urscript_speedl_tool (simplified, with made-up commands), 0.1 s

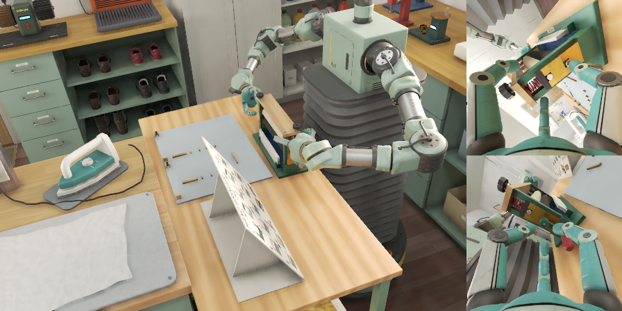R 25 897 1523, 28 0 -96, 1 100 0, 34, tips 0 -25 146, 22 12 147, -22 12 147. L 122 845 1190, -23 42 88, 11 91 -41, 89, tips 0 52 147, 45 -26 147, -45 -26 147. Base. Camera 1875, -5 59 80, 100 9 0

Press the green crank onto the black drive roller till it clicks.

right: speedl(in_tool([0.000, 0.005, 0.097, 0.00, 0.00, 0.00]), a=5)
right: rq_move(193)
right: set_thumb([0.000, 0.000, 0.000])
right: set_index([0.000, 0.000, 0.000])
right: set_middle([0.000, 0.000, 0.000])
left: speedl(in_tool([0.000, 0.000, 0.000, 0.00, 0.00, 0.00]), a=5)
left: rq_move(96)
left: set_thumb([0.000, 0.000, 0.000])
left: set_index([0.000, 0.000, 0.000])
left: set_middle([0.000, 0.000, 0.000])
set_base([0.000, 0.000, 0.00])
